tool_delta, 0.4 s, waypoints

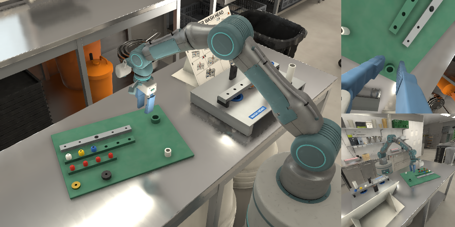R -114 907 1135, -7 99 8, -69 -11 72, 33. Base. Camera 1041, 0 64 77, 100 -1 0

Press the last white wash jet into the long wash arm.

R658543534500500500500 B500500500
